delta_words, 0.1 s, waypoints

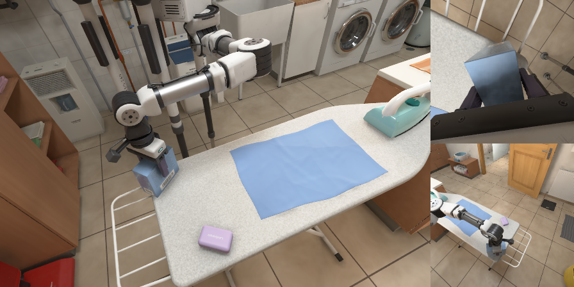R -227 522 421, 1 100 -1, -88 1 48, 63. Camera 1469, -6 71 70, 100 9 0

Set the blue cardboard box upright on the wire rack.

R right 0 ccw 1 close 3
